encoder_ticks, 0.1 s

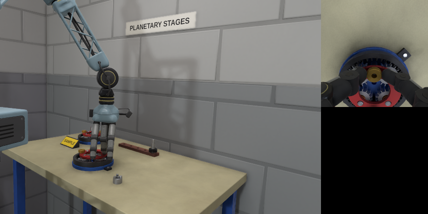R joints -24 41 -38 124 51 32 103, 580 -76 70, 0 0 -100, -92 -39 0, 23, tips 0 -24 176, 30 94 176, 0 22 179, -30 95 176. Torso joints 583. Base. Camera -239 -569 348, 94 31 -11, 32 -95 5
1779,2519,1611,3461,2632,2410,3223,23,0,-24,176,30,94,176,0,22,179,-30,95,176,583,0,0,2048

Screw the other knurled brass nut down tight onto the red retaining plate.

1831,2494,1677,3461,2558,2378,2995,33,0,-30,175,30,105,170,0,28,178,-30,106,171,583,0,0,2048
